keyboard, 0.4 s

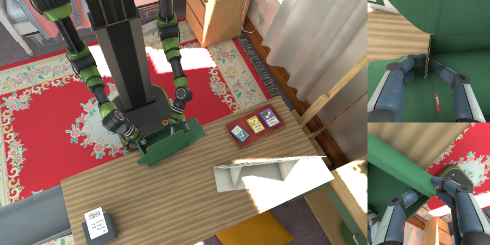R -214 1298 488, 6 100 0, -95 6 32, 0, tips 0 -6 142, 12 12 145, -12 6 144. L 12 1312 514, 28 63 -73, -94 3 -33, 4, tips 0 9 144, 12 -12 147, -12 -12 147. Base. Camera 2198, 1 91 42, 100 -1 0

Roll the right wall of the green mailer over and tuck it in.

L> r1 z15 thumb 0 7 2 index 0 -3 0 middle 0 -6 -1
